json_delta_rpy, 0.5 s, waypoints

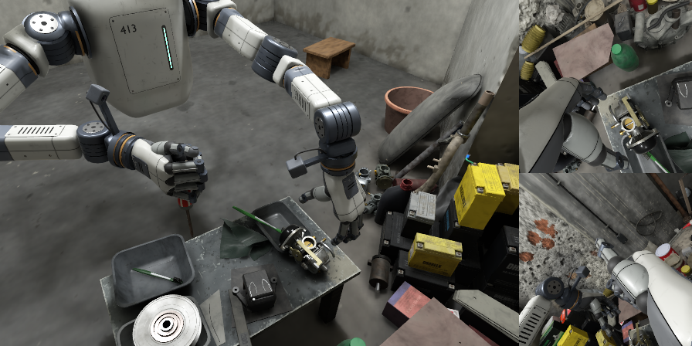R 486 -33 580, 31 95 -6, 95 -31 -4, 0, tips 65 95 80, 22 46 73, 5 45 75, -12 43 75, -30 54 78. L 583 136 407, -46 -5 -89, -87 -15 46, 89, tips 15 5 124, 21 -99 125, 4 -99 125, -13 -99 122, -28 -99 105. Camera 901 -217 916, -64 42 -64, 56 83 -2

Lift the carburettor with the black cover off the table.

{"right": {"position": {"x": 0.2, "y": 0.2, "z": -43.3}, "rotation": {"roll": -0.1, "pitch": 0.1, "yaw": 0.0}, "thumb": {"thumb_x": -0.7, "thumb_y": 0.3, "thumb_z": 0.1}, "index": {"index_x": 0.1, "index_y": 0.4, "index_z": -2.8}, "middle": {"middle_x": 0.1, "middle_y": 0.9, "middle_z": -3.3}, "ring": {"ring_x": 0.0, "ring_y": 0.1, "ring_z": -2.0}, "little": {"little_x": 0.1, "little_y": 0.5, "little_z": 0.2}}, "left": {"position": {"x": 0.0, "y": -0.2, "z": -43.7}, "rotation": {"roll": 0.0, "pitch": -0.1, "yaw": 0.0}, "thumb": {"thumb_x": 0.1, "thumb_y": -0.5, "thumb_z": 0.0}, "index": {"index_x": 0.0, "index_y": -0.1, "index_z": 0.0}, "middle": {"middle_x": 0.0, "middle_y": 0.3, "middle_z": 0.0}, "ring": {"ring_x": 0.0, "ring_y": 0.3, "ring_z": -0.1}, "little": {"little_x": 0.0, "little_y": -0.1, "little_z": 0.0}}}
